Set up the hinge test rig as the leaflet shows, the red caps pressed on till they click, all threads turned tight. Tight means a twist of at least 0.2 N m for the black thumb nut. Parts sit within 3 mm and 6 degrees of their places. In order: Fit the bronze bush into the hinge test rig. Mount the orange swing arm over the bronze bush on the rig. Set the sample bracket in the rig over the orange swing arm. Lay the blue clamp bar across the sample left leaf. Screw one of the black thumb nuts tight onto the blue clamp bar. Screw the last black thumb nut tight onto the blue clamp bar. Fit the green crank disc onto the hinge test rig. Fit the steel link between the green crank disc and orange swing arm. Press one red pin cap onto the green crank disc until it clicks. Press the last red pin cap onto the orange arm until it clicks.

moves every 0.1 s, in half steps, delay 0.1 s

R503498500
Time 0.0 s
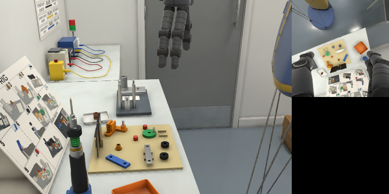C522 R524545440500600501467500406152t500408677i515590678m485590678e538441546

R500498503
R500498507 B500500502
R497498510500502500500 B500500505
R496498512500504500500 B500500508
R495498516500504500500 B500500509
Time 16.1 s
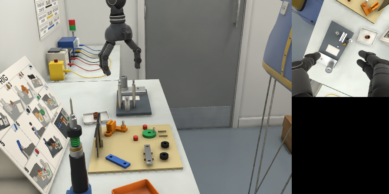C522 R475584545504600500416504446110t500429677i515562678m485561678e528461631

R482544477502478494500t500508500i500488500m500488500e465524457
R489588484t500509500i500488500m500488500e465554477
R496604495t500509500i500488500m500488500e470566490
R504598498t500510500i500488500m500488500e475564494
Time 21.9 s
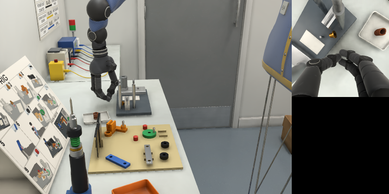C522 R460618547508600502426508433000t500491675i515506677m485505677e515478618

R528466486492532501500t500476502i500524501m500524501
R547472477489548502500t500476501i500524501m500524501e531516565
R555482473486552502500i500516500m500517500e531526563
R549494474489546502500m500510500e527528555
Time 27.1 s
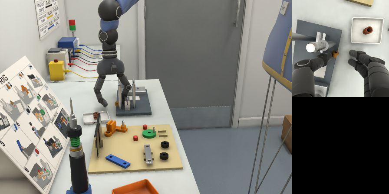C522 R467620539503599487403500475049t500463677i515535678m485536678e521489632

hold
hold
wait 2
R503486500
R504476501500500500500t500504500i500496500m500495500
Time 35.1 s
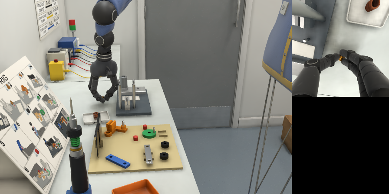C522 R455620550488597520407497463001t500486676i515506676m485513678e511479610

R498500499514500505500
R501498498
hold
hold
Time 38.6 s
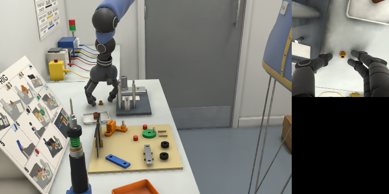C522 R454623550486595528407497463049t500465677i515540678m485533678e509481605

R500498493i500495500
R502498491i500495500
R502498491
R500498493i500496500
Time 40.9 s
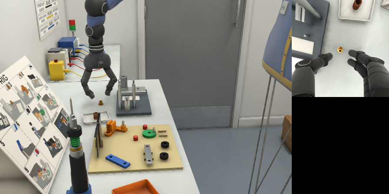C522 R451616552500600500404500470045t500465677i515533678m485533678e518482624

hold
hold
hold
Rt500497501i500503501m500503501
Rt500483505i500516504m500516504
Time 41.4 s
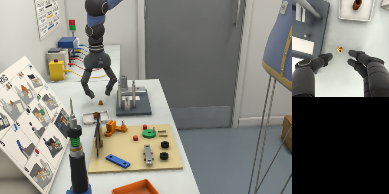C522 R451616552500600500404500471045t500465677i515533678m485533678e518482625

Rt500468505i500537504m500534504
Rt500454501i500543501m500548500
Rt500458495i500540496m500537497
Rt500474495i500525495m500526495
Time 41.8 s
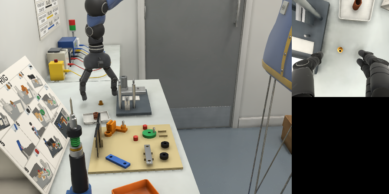C522 R451616552500600500404500471123t500427682i515572682m485573682e518482625

Rt500488496
hold
hold
Rt500508500i500492500m500492500
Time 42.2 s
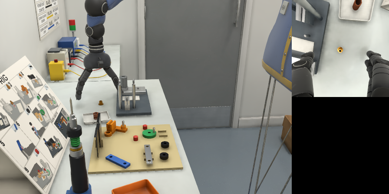C522 R451616552500600500404500471152t500408677i515590678m485590678e518482625

Rt500512500i500488500m500488500
Rt500511500i500489500
Rt500509499i500490499m500490499
Rt500507499i500490499m500490499
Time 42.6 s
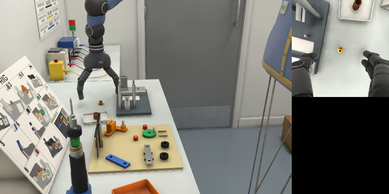C522 R451616552500600500404500471133t500421677i515576679m485577679e518482625

Rt500506500i500489500m500489500
Rt500506500i500488500m500488500
Rt500507500i500488500m500488500
Rt500508500i500488500m500488500
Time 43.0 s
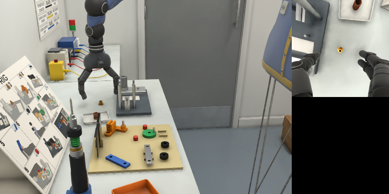C522 R451616552500600500404500471113t500428677i515564678m485564678e518482625

Rt500508500i500488500m500488500
Rt500508500i500488500m500488500
Rt500509500i500488495m500488496
Rt500509500i500488489m500488490
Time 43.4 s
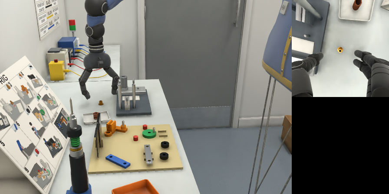C522 R451616552500600500404500471089t500438677i515549678m485550678e518482625

Rt500510500i500487483m500487484
Rt500509500i500489487m500489486
Rt500511493i500489492m500490491
Rt500512488i500490498m500490497
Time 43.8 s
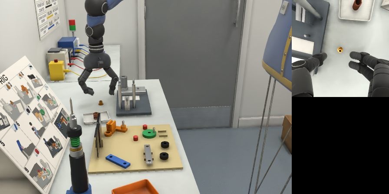C522 R451616552500600500404500471058t500452676i515532661m485532661e518482625

Rt500512484i500488499m500489499
Rt500512488i500495500m500495500
Rt500510493i500495500m500495500
Rt500508497m500496500
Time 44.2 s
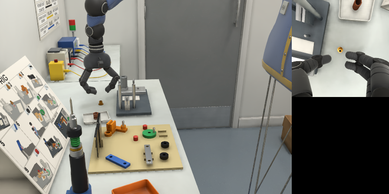C522 R451616552500600500404500471033t500467659i515522660m485524660e518482625

Rt500506499
Rt500505500
Rt500502500m500500499
Rt500503499i500498499m500499499
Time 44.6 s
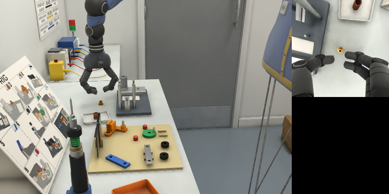C522 R451616552500600500404500471024t500474658i515520660m485520660e518482625

Rt500503500i500499500m500500501
Rt500501500m500499501
Rt500503499i500498499m500498499
Rt500501500i500500499m500499500
Rt500502501i500501500m500501500
hold
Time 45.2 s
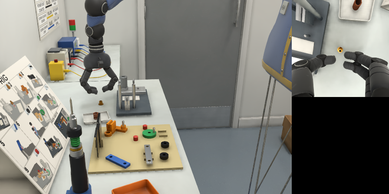C522 R451616552500600500404500471019t500477658i515519659m485519660e518482625

hold
R503506500t500501500
R503514500
R503518500
R501518498
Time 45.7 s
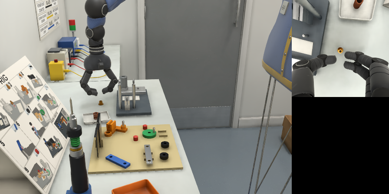C522 R451619553500600500404500471019t500478659i515520660m485520660e517484625

R502510497
hold
hold
R503496500
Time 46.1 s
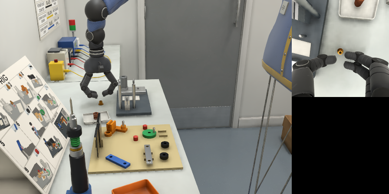C522 R451620552500600500404500471019t500478659i515520660m485520660e517486624

hold
hold
R502512497
R504528495
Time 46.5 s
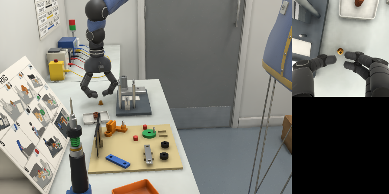C522 R451620552500600500404500471019t500478659i515520660m485520660e517486625

R504528495
R502520497e495514494
R503510500
hold
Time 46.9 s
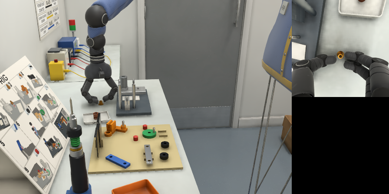C522 R451627552500600500404500470019t500478659i515520660m485520660e516489623

hold
Rt500504500i500496500m500496500
Rt500505500m500495500
Ri500495500m500495500
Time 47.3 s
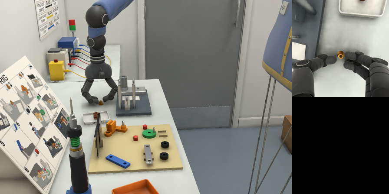C522 R451627552500600500404500470016t500480659i515519660m485519660e516489623

Rt500504500i500495500m500495500
Rt500503500i500495500m500495500
Rt500503500i500495500m500495500
Rt500499500i500500501m500495500
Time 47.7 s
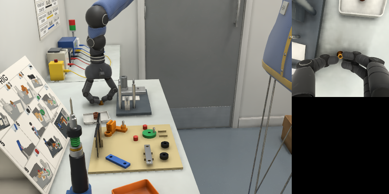C522 R451627552500600500404500471005t500484659i515514660m485512660e516489623

Rm500495500
Rt500501499i500498499m500500499
Rt500504498i500497498m500500499
hold
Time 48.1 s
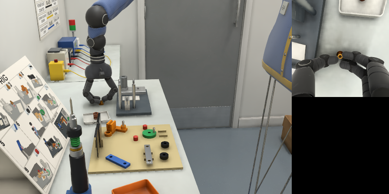C522 R451627552500600500404500471004t500484659i515513660m485509659e516489623

hold
R504478498
R512458497t500502499
R538446493
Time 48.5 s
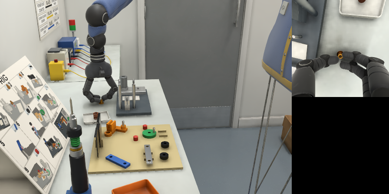C522 R452623552500600500404500471004t500485659i515514660m485509659e517487625

R568448489500502500500e521470528
R587456487500504500500e523474530
R592470486500504497500t500503499i500496499e522486531
R584484488500504497500t500503498i500496498m500499499e518498529
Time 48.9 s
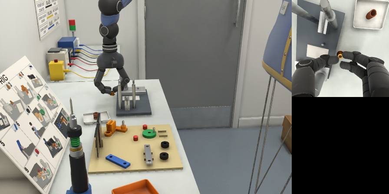C522 R470614550499600500404499473004t500485659i515514660m485509659e523481632

R568494489t500504498i500495498e511504518
R543508492e504510511
R521516496m500499500
R510514497
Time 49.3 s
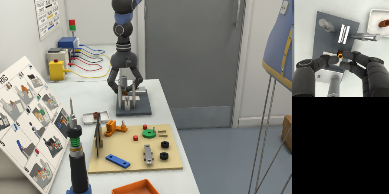C522 R479615549499600500404499474003t500485659i515514661m485508658e524481635

Rt500505497i500494497m500499500
hold
R504496498500502500500
hold
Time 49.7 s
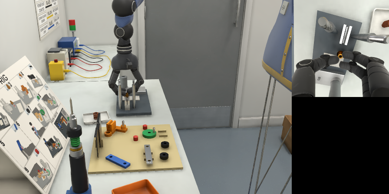C522 R480616548500600500403500474003t500485659i515514661m485508658e524482635

hold
R501498498
R501500498504500501500
R503502500506500502500
R503502500505500504500
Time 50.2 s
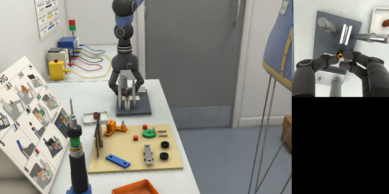C522 R480617548500600502403500474003t500485659i515514661m485508658e523482633

R503502500
R503502500
R501502498
hold
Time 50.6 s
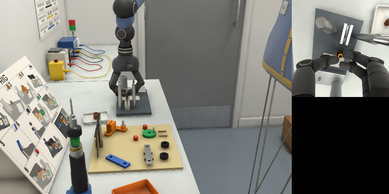C522 R480618549498600503403499475003t500485659i515514661m485508658e523483633

R502500497
hold
R501500498
R501504498
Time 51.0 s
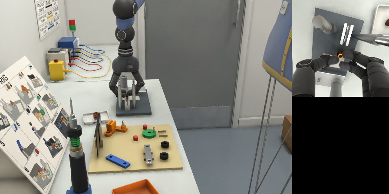C522 R480618549498600503403499475003t500485659i515514661m485508658e523483633

R501508498
R501508498
R501506498
R502506497
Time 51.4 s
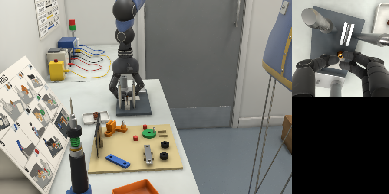C522 R480620549499600503403499475003t500485659i515514661m485508658e522484633

R502508497t500504498
R502508497t500502499i500496498m500501501
R504508498
hold
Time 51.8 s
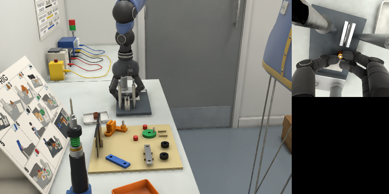C522 R480623549498600503403499475003t500485659i515514661m485508659e522486632

hold
R501498498t500503499i500495498
Rt500503498
Rt500503499i500496499
Rt500501500i500499500
R502496497t500499500i500501500m500501500
Rt500498500i500503500m500503500
R501494498t500496500i500504500m500504500e500496497
Rt500495500i500505500m500505500
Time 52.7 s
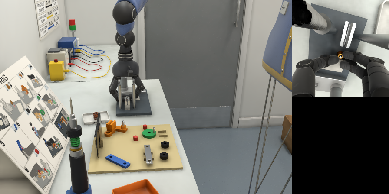C522 R480623549498600503403499475006t500484659i515515661m485510659e522486632

R503492500i500503500m500508501
R503488500
R501480498i500500499
R501472498
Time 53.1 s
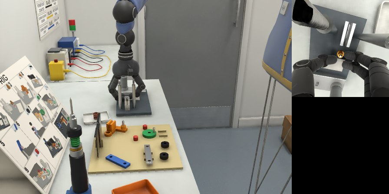C522 R480622549498600503403499474015t500480659i515519661m485517660e522485632

R501464498
R501464498
R502470497
R502482497
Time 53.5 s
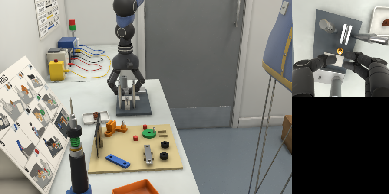C522 R480614549498600503403499474016t500479659i515518660m485518660e524481634

R501492498
hold
hold
Rt500498503i500503503m500503503
Rt500483514i500518514m500518513
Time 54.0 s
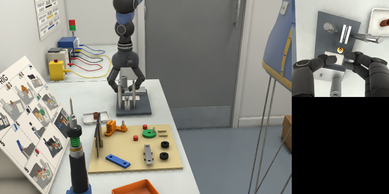C522 R480613549498600503403499475017t500479660i515519660m485519661e524480634

Rt500460520i500544521m500544520
Rt500439514i500559515m500559515
Rt500451505i500553504m500553504
Rt500471499m500531498
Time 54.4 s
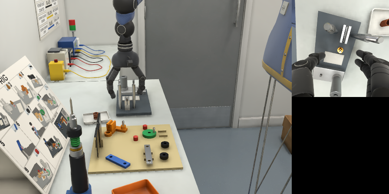C522 R480613549498600503403499475131t500423680i515576681m485576681e524480634

Rt500485497i500514497m500515497
Rm500505499
hold
hold
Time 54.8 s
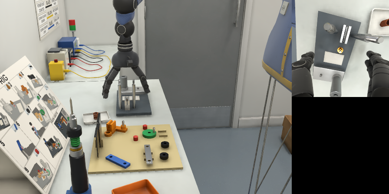C522 R480613549498600503403499475152t500408677i515590678m485590678e524480634

R502484491500484500500t500509500i500492500m500491500e499488494
R500470483498466499500t500512500i500488500m500488500e498476486
R498466466497444498500t500511500i500489500m500489500e494472481
R497470453497422498500t500509499i500490499m500490499e488474469
